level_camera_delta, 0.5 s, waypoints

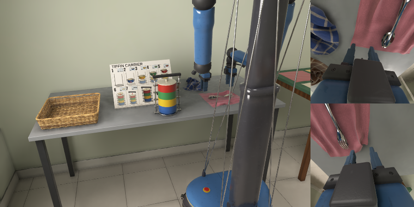R 511 638 1691, 0 100 0, -20 0 98, 44. L 323 657 1666, 0 100 0, 20 0 -98, 42. Base. Camera 715, -2 42 91, 100 4 0

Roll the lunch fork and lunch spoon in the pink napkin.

R498509502500500500488 L499508500500500500500 B500500500
